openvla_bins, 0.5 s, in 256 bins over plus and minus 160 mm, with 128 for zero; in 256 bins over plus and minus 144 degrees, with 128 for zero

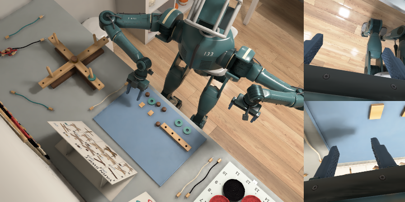R -101 -33 1674, -30 74 61, 82 52 -22, 60. L 432 60 1484, -3 44 90, -82 -52 23, 110. Base. Camera 2370, 3 -45 -89

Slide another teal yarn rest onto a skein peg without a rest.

214 174 120 128 123 118 139 128 128 128 128 128 128 255 128 128 128
